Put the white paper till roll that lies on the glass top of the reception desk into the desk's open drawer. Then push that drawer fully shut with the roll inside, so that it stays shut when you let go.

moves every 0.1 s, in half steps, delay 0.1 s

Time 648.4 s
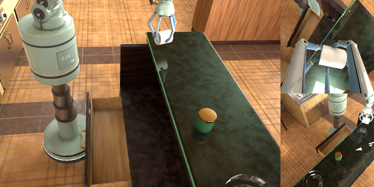C544 R537661523500600500599500483071t500468689i533489691m532544690r477532691l472491690e486580528

R459498467500508500500t500534487i440524465m462449479r542449468l551520472
R435498452500512500500i440524465m462449479r542449468l550520472
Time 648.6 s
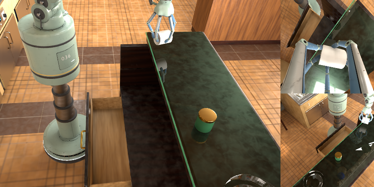C544 R536661522500600500598500482071t500468689i533489691m532544690r477532691l472491690e485578527

R424500443500514500500t500533487i440525465m462449479r543449468l550520473
R413506438500516500500i440525465m462449479r543449468l550520473
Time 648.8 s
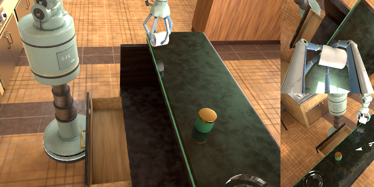C544 R529661517500600500598500478071t500468689i533489691m532544690r477532691l472491690e479572525

R414514436500514500500i440525465m462449479r543449467l550520473
R416522437499514502500i440525465m462449479r543449467l550520473
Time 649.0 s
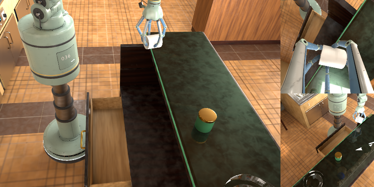C544 R518663508501600500596499471071t500468689i533489691m532544690r477532691l472491690e469564520

R419532439501514503500i440525465m462449479r543449468l550520473
R423544441501512503500t500532488i440525465m462449479r543450468l549521473
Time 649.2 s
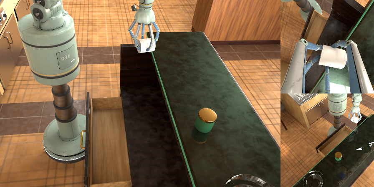C544 R511665503501600500595499468071t500468689i533489691m532544690r477532691l472491690e466563518

R426552443499510502500i440526465m462449479r543450468l549521474
R430560449499508502500i440526465m462449479r544450468l549521474
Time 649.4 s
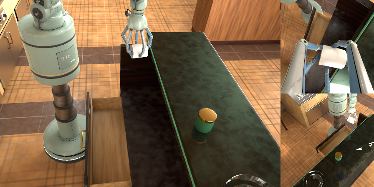C544 R503670497501600501593499463071t500468689i533489691m532544690r477532691l472491690e461563512

R435568452499508502500i440526465m462449479r544450468l549521474
R440574452499506502500i440526465m462449479r544450468l549521474
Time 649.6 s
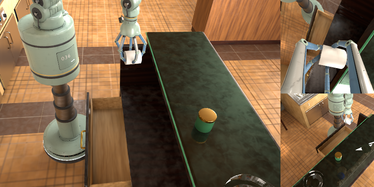C544 R493678490501600501591500459071t500468689i533489691m532544690r477532691l472491690e457566505

R439578456499506502500i440526464m462449479r544450467l549521474
R443580458497506501500t500531488i440526464m462449479r544450467l548521474
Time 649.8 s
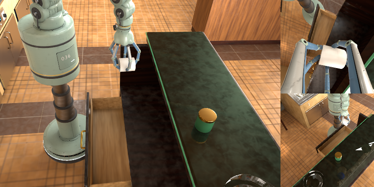C544 R487687485500600501590500457071t500468689i533489691m532544690r477532691l472491690e455570500

R448584461498506499500i440526465m462449479r544450468l548521474
R455586465500504500500t500531489i441526465m462449479r544451468l548521474
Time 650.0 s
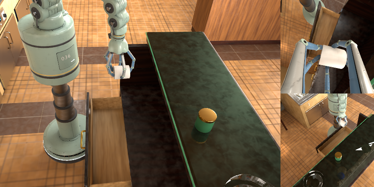C544 R482693481500600500590500456071t500468689i533489691m532544690r477532691l472491690e455573497

R460592469500504500500i441526465m462449479r544450468l548521475
R465598477i441527465m462449479r544450468l548521475
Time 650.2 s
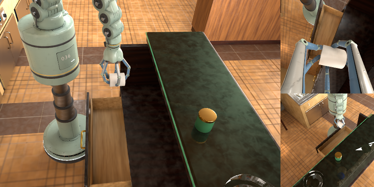C544 R477703477500600501589500454071t500468689i533489691m532544690r477532691l472491690e454579491

R472600480498504499500t500530489i440527465m462449479r544450468l547521475
R480604487i441527465m462449479r545450467l547521475
